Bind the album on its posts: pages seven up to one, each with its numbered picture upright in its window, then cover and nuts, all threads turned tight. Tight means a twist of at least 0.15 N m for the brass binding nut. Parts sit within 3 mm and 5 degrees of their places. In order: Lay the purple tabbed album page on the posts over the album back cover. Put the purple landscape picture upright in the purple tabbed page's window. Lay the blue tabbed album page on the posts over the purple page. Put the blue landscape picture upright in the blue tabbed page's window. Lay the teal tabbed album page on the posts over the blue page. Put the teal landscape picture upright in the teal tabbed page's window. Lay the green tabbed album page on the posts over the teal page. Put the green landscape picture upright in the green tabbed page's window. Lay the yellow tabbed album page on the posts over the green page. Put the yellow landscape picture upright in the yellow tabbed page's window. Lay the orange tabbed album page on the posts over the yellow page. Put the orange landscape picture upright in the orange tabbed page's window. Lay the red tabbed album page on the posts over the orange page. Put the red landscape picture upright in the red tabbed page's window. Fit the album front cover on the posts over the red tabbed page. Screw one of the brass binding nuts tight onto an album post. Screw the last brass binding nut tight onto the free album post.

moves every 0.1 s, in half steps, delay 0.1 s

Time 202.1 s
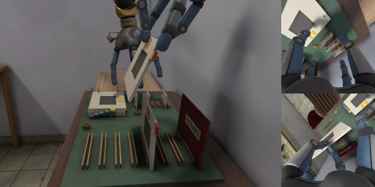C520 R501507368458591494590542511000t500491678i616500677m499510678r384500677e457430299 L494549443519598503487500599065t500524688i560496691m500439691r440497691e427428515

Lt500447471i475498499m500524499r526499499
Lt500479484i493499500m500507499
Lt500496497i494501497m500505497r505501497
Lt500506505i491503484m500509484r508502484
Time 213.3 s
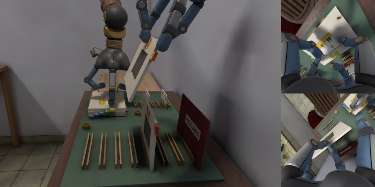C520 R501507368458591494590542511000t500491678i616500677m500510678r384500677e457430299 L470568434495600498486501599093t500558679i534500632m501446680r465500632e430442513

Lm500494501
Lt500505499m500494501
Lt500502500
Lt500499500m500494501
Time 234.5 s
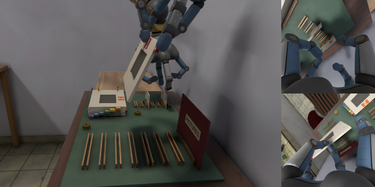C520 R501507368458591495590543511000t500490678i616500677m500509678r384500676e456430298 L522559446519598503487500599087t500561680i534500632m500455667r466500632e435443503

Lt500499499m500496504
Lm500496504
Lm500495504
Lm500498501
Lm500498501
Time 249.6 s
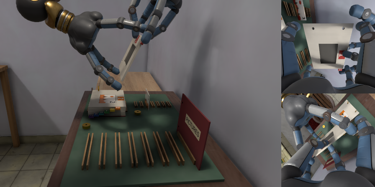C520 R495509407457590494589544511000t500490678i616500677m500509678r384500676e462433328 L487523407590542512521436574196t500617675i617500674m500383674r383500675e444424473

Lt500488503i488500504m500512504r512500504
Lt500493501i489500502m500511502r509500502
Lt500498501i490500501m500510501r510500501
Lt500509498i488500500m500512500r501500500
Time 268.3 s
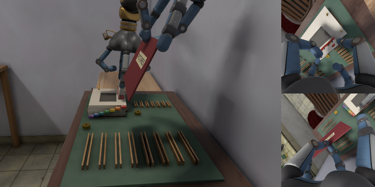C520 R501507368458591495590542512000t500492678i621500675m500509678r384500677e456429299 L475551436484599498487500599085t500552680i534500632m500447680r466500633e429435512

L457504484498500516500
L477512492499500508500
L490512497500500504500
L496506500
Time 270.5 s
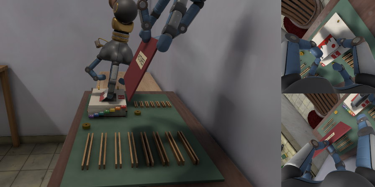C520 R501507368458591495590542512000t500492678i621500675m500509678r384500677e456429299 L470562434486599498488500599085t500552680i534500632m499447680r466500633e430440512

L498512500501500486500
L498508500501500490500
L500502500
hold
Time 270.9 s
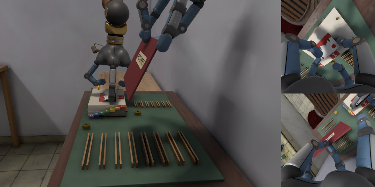C520 R501507368458591495590542512000t500492678i621500675m500509678r384500677e456429298 L471564434495600499488500599085t500552680i534500632m500448680r466500633e430438512

Lt500502498
hold
Lt500504499m500496500
Lt500508501
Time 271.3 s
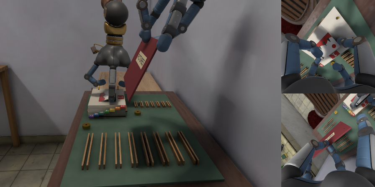C520 R501507368458591495590542512000t500492678i621500675m500509678r384500677e456429299 L471564434495600499488500599087t500554679i534500632m500448680r466500633e430438512

Lm500495501
Lt500503501m500494501
Lm500494501
hold
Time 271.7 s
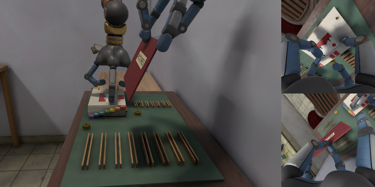C520 R501507368458591495590542512000t500492678i621500675m500509678r384500677e456429299 L471564434495600499488500599097t500561680i534500632m500445680r466500633e430438512

Lt500499500m500494501
hold
Lm499495500
Lm499495500
hold
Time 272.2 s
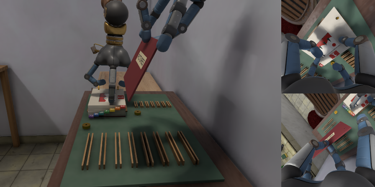C520 R501507368458591495590542512000t500492678i621500675m500509678r384500677e456429299 L471564434495600499488500599101t500560680i534500632m499440680r466500633e430438512

Lm500497500
hold
Lm501499501
L498492500m501501501
L496482500500502498500m502502501
L496472500501510490500t500499500m501502500
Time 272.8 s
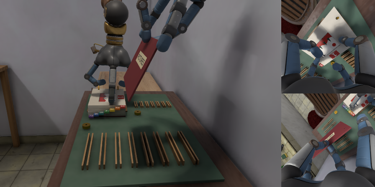C520 R501507368458591495590542512000t500492678i621500675m500509678r384500677e456429299 L471563434495600499488500599102t500560680i534500632m500439681r466500633e430437512

L494466499504520480500t500498499m500500499
L488466497509530469500m499498498
L479470492512536461500
L465474484514540457500
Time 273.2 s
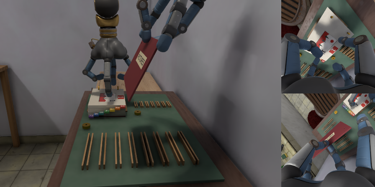C520 R501507368458591495590542512000t500492678i621500675m500509678r384500677e456429298 L470557434513599504506496600100t500558679i534500632m500439679r466500633e429428512

L454476477517540453500
L445478470519536454500
L443480468521532456500e538514444
L455484473516526465500
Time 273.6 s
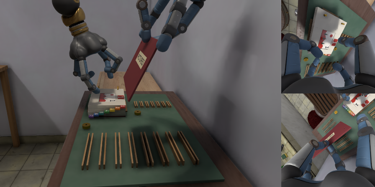C520 R501507368458591495590542512000t500492678i621500675m500509678r384500677e456429299 L461551429547588508530476592101t500558679i534500632m500438679r466500633e433427504

L468488481511518475500
L481496492507510487500
hold
hold
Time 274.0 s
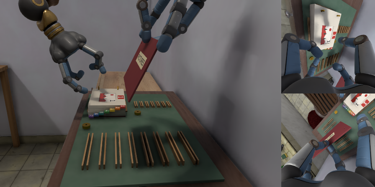C520 R501507368458591495590542512000t500492678i621500675m500509678r384500677e456429299 L456549425561579507536464586101t500558679i534500632m500438679r466500633e437430498

hold
L496498500
hold
hold
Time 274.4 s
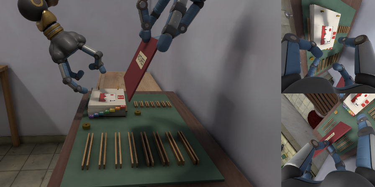C520 R501507368458591495590542512000t500492678i621500675m500509678r384500677e456429299 L456549425561579508536464586101t500558679i534500632m500438679r466500633e437430498

hold
Lt500504501i502500505m500496501r498500505
Lt500524502i519500526m500477501r481500526
Lt500551496i560500540m500450495r440500540
Lt500564484i585500527m500436485r415500527
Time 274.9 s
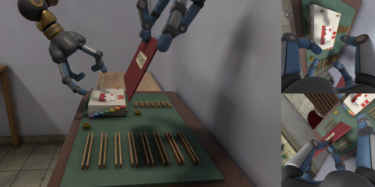C520 R501507368458591495590542512000t500492678i621500675m500509678r384500677e456429299 L456549425561579508536464586150t500584681i554500661m500415680r445500661e437430498

Rt500518488 Lt500552479i583500501m500447481r417500501
hold
Lt500512492i522500490r478500490
Lt500511492
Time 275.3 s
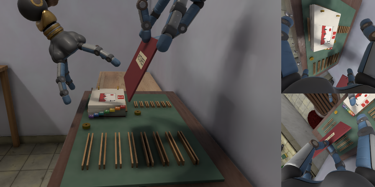C520 R501507368458591495590542512000t500492678i621500675m500509678r384500677e456429299 L456549425561579508536464586196t500630666i636500663m500363662r364500663e437430498

hold
L498498500t500491507i498500501m500502501r502500500
L501488494500502498500t500485512i491500504m500509504r509500504
L503474486503502494500i487500508m500513508r513500508
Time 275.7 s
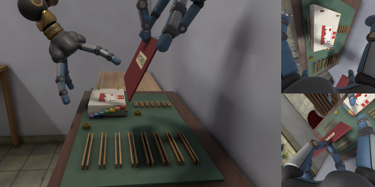C520 R501507368458591495590542512000t500492678i621500675m500509678r384500677e456429299 L456548425561579507536464586196t500628667i634500664m500365663r366500664e437429498

R496498504 L507452475505504490500t500490507i487500508m500513508r513500508
R495498512 L510432463507506487500t500499501i488500508m500511507r511500507e509454455
R493500533 L513420455510506485500t500499500i494500504m500506504e509460455
R490500557 L515412451510506483500t500499501i496500503m500505503r505500503e507482475
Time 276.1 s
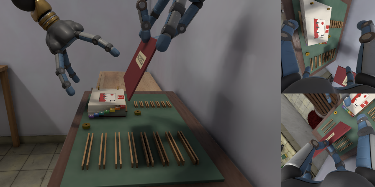C520 R501507371458591495590542512000t500492678i621500675m500509678r384500677e457429301 L459534417568573509536456582196t500621672i620501673m500379672r379500672e439422489

R485500583 L517412453510506483500t500497502
R484502599 L519418456510506483500t500501500i500499500m500499500r499500500
R481502605e521514587 L526438462508506479500t500496502i490499504m500509504r508500504
R483502603500500502500e515510590 L539462472507504475500t500499500i499500500m500500501r500501500
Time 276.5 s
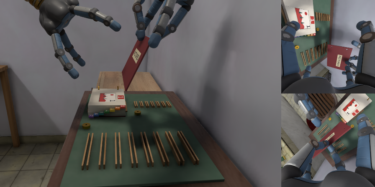C520 R497508391457590495590543512000t500492678i621500675m500509678r384500677e461431315 L464517407577562510534446577196t500619673i617500674m500382674r382500674e440415480

R485500587e512514580 L554494485505502472500t500495502i493500503m500507503r507500503
R487502569e508514563 L563520496503502470500t500501500i504500499m500497499r498500499
R492500543 L562530500502502476500t500501500m500498499
R494498519 L556528504502500484500
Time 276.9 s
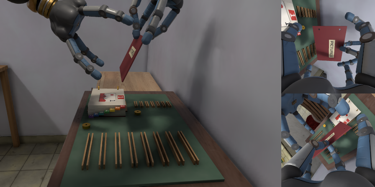C520 R495509407457590494589544512000t500492678i621500675m500509678r384500677e462433328 L478518406588546511523437574196t500617675i616500675m500384675r384500675e443421473

L542522504501500492500e504518498
L530516503r499500500e500508500
L516508502
L506504503
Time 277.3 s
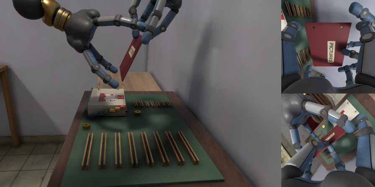C520 R495509407457590495589544512000t500492678i621500675m500509678r384500677e462433328 L486522406590543512521436574196t500618674i617500675m500382674r382500674e444423473

R498498502
hold
hold
hold
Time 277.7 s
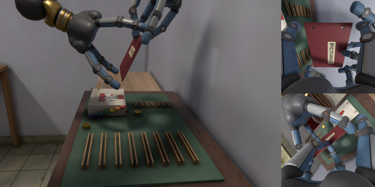C520 R495509408457590495589544512000t500492678i621500675m500509678r384500677e462433328 L486522407590543511521436574196t500618674i617500675m500382674r382500674e444423473

L498500500500500498500t500498501i497500501m500501501r502500501
L500500500500500496500t500492504i492500504m500507504r507500504
Lt500488504i488500504m500512504r512500504
L498500500t500490503i489500503m500513503r512500503
Lt500494501i490500501m500509501r510500501
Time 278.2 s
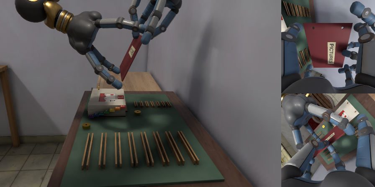C520 R495509408457590495589544512000t500492678i621500675m500509678r384500677e462433328 L487523407590541511520436574196t500608678i608500678m500391678r391500678e444424473

Li489500500m500510500r511500500
Li500501500m500501500r501500500
Lt500503500i492501503m499510503r509500503
Lt500496502i482501505m499519505r519499505
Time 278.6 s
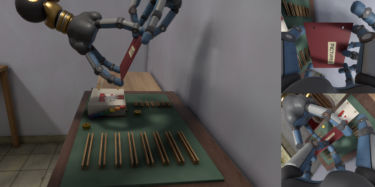C520 R495509408457590495589544512000t500492678i621500675m500509678r384500677e462433328 L487523407590541511520436574190t500606678i602500679m501397678r397501678e444424473

Lt500489504i474501505m498528505r528499505
Lt500487503i478501503m497524504r525498504
Lt500488503m495522503
Li481504502m494522503r523496503
L498498502i482506502m493522503r523495503
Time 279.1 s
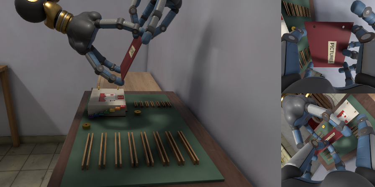C520 R495509408457590495589543512000t500491678i621500675m500510678r384500677e462433328 L487523406590541511520436574185t500605679i597498680m503402680r401503680e444424472

Rt500514491m500476483 Li482507502
Rt500505497m500491495 Li482508502m492522503
Rt500499500m500501500
Rt500499500m500501500
Rt500498500m500501500 Li481509503m491522503r522494504
Rm500502499
Rt500498499 Li481510502m490521503r522493503
Rm499501499
Lt500488503i481511502m489521503r523492503
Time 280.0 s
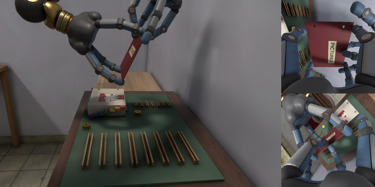C520 R495509408457590495589544512005t500488678i621500675m500513678r384500677e462433328 L487523407590541511520436574185t500606679i597499680m503402680r401503680e444424473

R498494500
R500490500
R504480496 Li482512502m488520502
R507474489500500498500 L496502502
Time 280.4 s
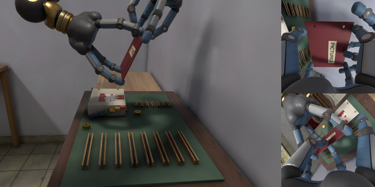C520 R495508407457590495589544512006t500488677i621500675m500513678r384500677e462432328 L487523407590541511520436574185t500606679i597500680m503402680r401503680e444424473

R501476468501500492500 L492508503500500504500
R492484445501500488500t500499501i508500495m500500501r490500495e490476437 L485514509499500510500t501486503i482513502m487519502r523490503
R482496420501500486500i514500491r480500489e483474410 L477520524498500522500e489498551
R476508403502500484500t500499501i515500490m500501501r480500488e475478393 L472524539497500534500m486519502e478504596
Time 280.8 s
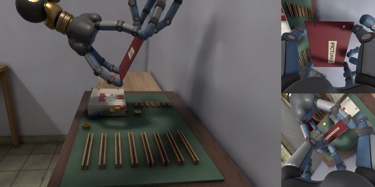C520 R496504399463593495592538512007t500487678i625500673m500513678r379500675e460426314 L485526408588547511524438575185t500607679i597501680m503402680r401504680e443424478

R474512397502500482500t500498501i515500489r482500488e468482384 L468526553495500544500t501487503i482512502m485519502r524492503e464488613
R472516397502500482500i511500491r489500492e461482389 L470526561493500552500t500490503i477500503m498524503r525496503
R472514401502500484500i508500493r493500494e457486395 L468526561494500554500e449464601
R472514399502500484500i505500496r497500497e450490400 L468528559494500554500e451494604
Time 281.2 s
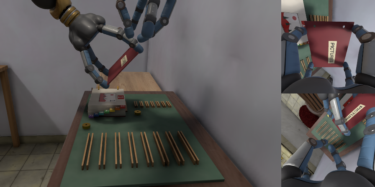C520 R491507376476597497596524513009t500486679i642500661m500514679r358500661e451421288 L478533419567574509543452576184t500606679i597499680m504403680r402504680e434419499

R474512399502500482500r497500497e444490402 L471538549492500555500t500488503i480504503m495521503r522493503e457506582
R474512399502502482500e439490407 L476550540492500555500e473504547
R472514399502502484500e435490413 L483562526494500554500i480506502m493521503r522492503
R474514401502500484500e432494419 L488570517495500552500
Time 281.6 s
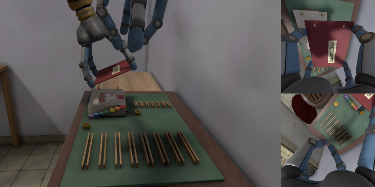C520 R487511353490599499599510512009t500486679i646500658m500514679r355500658e436417265 L470543429532595505558477578184t500606679i596498681m505403680r402504680e428421511

R478512417501500486500e440500434 L489568509494500544500i480508502r522491503
R482508438501500490500i501500499e455502453 L489558507495500534500
R487504467499500494500 L493540507498500522500i480509502m492521503
R493500487 L495524506499500510500
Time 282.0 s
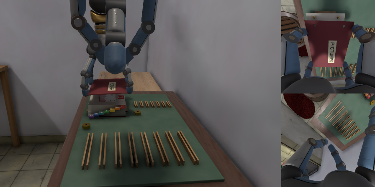C520 R484513336499600500599500513009t500486679i646500658m500514679r354500658e425417253 L468558430502600500562498579184t500607679i596498681m505403680r402503680e430431511

L496510504
R498498502500500500500 L498504502i480510502m491521503r522490503
hold
hold
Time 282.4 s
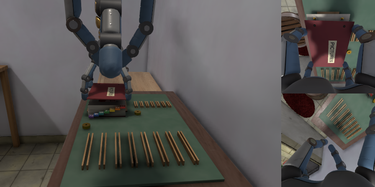C520 R483513336500600500599500513009t500486679i646500657m500514679r354500658e425417253 L467560431500600500562500579184t500607679i596499681m505403680r402503680e431433511

Li480511502m490521503r522489503
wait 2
Li480512502m489521503r522488503
hold
R498498504 L498496504
Lt501487503i480513502m488521503
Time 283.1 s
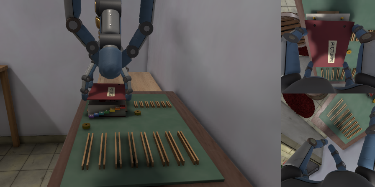C520 R483513335500600500599500513009t500486679i646500657m500514679r354500658e425417253 L467560431500600500562500579185t500607679i596499681m505403680r402503680e430433511

hold
hold
L495500506t501487504i480514502m487520503r523487503
L495502512500498500500
L496504518500496500500
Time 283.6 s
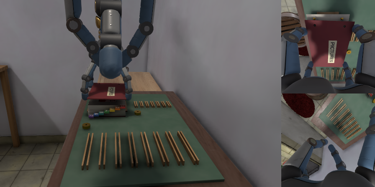C520 R484514336500600500599500513009t500486679i646500657m500514679r354500658e425417253 L467560432500600500561500579185t500608679i596500681m505404680r402503680e430433511

L496504520500496500500t501486504m486520503
L494506517500496500500
L495508512
R498498502 L497512508t501486503m485520502r523486503
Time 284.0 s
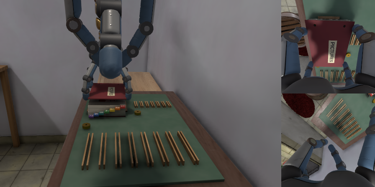C520 R483513336500600500599500513009t500486679i646500657m500514679r354500658e425417253 L466562435500600500559500581185t500608679i596500681m505403680r402503680e429434514

L498514504
L498514502
L498514502e507508491
L498510502e507506489
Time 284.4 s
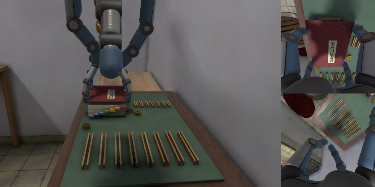C520 R484514336500600500599500513009t500486679i646500657m500514679r354500658e425417253 L467565436500600500559500581185t500607679i596500681m505403680r402503680e429436513

L498506502t501487504m484520502e505508492
Lt501486504r523485503e502508496
Lt501486504
Lt501486504
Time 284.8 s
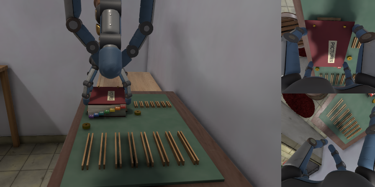C520 R483513336500600500599500513009t500486679i646500657m500514679r354500658e425417253 L467566435500600501559499581185t500608679i596500681m505403680r402503680e430436512

Lt501486504m483520502
Lt501486504
L498500502t501486504
L498496502t501486504
L498496502t501486504
L496496500t502486504
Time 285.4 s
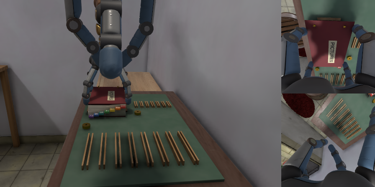C520 R484514336500600500599500513009t500486679i646500657m500514679r354500658e425417253 L467566436500600501559500581185t500607679i596500681m504403680r401503680e430435512

L496496500t502486503i481513502
Lt502486503r524484502
Lt502486503
Lt502486504
Lt502486504
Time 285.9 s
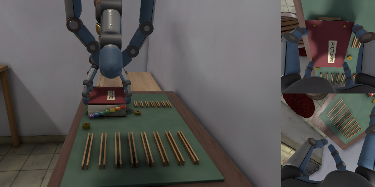C520 R484513336500600500599500513009t500486679i646500657m500514679r354500658e425417253 L466566435500600500559500581185t500607679i596500681m504403680r401503680e429435513

Lt502486504
Lt502486504
Lt502486504
Lt502486503
L498496502t502486503
Lt502486503
L498500500t502486504i480514502
L498504500t502486504
L498504502t502486504
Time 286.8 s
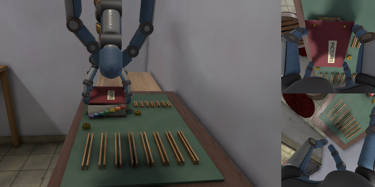C520 R484513336500600500599500513009t500486679i646500657m500514679r354500658e425417253 L467566435500600500559500581185t500607679i596500681m504403680r402503680e430436513

L496504502t502486504
L496504502t502486504
Lt502486504
Lt502486503
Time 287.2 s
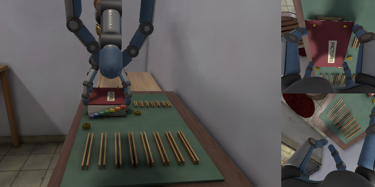C520 R483513336500600500599500513009t500486679i646500657m500514679r354500658e425417253 L466566435500600500559500581185t500607679i596500681m504403680r401503680e430436513

Lt502486503
Lt502486503
Lt502486504
Lt501493502i490504502m496510502r512496502
L498502502t500500501i500500501m500500501r500500501
L498500502t500501500i501500500m500499500r499500500
L498496502t500501500i501501500m499499500r498499500
L498480502t500502500i502501500m499498500r498499500
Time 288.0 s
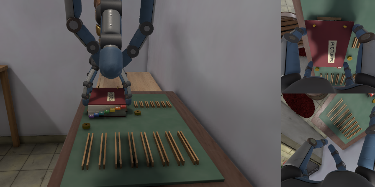C520 R484514336500600500599500513009t500486679i646500657m500514679r354500658e425417253 L466567435500600500559500581189t500609679i598498681m505401680r400504680e429436513

L500460504t500503499i503502500m499497500r497499500
L503450506t500507498i512502498m497488498r490497498
L507456511t500510495i517501494m496484495r485498495
L505472509t500507496m497487495r487498495
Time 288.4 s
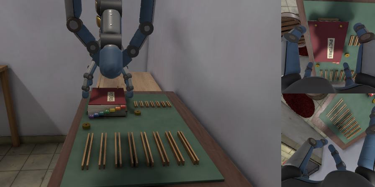C520 R483513336500600500599500513009t500486679i646500657m500514679r354500658e425417253 L467558436500600500559500581196t500616677i609500679m502390678r390501678e427431515

L502488504m498493496
L498496502t500499499i504500498m499497498
L498498502m499498499e505500492
hold
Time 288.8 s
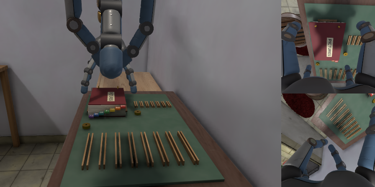C520 R484513336500600500599500513009t500486679i646500657m500514679r354500658e425417253 L468556437500600500559500581196t500619674i617500675m500383675r383501675e427429515

hold
L500500500500494500500t500492505i493500504m500506504r506499504
L504498498500486500500t500487505i488500504m500511504r512499504
L509498495500474500500i487500504m500513504r514500504
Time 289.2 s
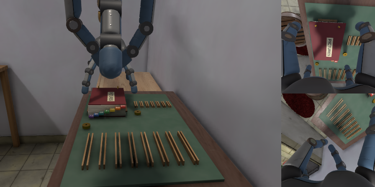C520 R483513336500600500599500513009t500486679i646500657m500514679r354500658e425417253 L469556437500600500555500584196t500611678i612500677m500387677r388500678e427430515

L511498493500466500500t500493501i490500501m500512501r512500501e509508487
L515498491500460500500i489500500m500511500r510500500e512502481
L515496491500456498500t500498500i488500500m500512500r511500500e512506481
L515496491500456498500t500496500i488500500m500513500r512500500e509510487
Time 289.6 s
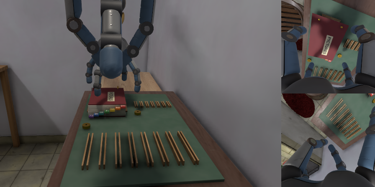C520 R484514336500600500599500513009t500486679i646500657m500514679r354500658e425417253 L472556435500600501527500596181t500604679i596500679m500403679r404500679e429430512

L515496491500456500500t500491500i488500500m500513500r512500500e509510487
L515496491500456500500t500489500i488500500m500513500r512500500e509508487
L517496492500456498500t500490500i488500500m500513500r512500500e509510487
L517496490500458500500t500491500i488500500m500513500r512500500e510506485
